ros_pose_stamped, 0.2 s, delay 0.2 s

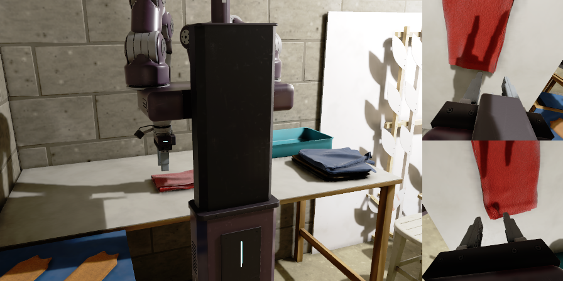R 225 -108 909, 6 0 -100, 100 -1 6, 46. L 225 124 910, 6 1 -100, -100 0 -6, 46. Base. Camera -1001 366 1342, 91 -32 -27, -34 -94 -2
right_pose: {position: {x: 0.2247, y: -0.1081, z: 0.9094}, orientation: {x: 0.710, y: 0.704, z: 0.021, w: 0.022}}
right_gripper: {position: 0.0461}
left_pose: {position: {x: 0.2247, y: 0.1238, z: 0.9103}, orientation: {x: -0.705, y: 0.708, z: -0.017, w: 0.023}}
left_gripper: {position: 0.0458}
base: {forward: 0.0000, left: 0.0000, turn_left: 0.000}

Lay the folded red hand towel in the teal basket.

right_pose: {position: {x: 0.2216, y: -0.0937, z: 0.8693}, orientation: {x: 0.708, y: 0.702, z: 0.050, w: 0.050}}
left_pose: {position: {x: 0.2243, y: 0.1130, z: 0.8704}, orientation: {x: -0.704, y: 0.707, z: -0.048, w: 0.051}}
base: {forward: -0.0001, left: 0.0000, turn_left: 0.000}
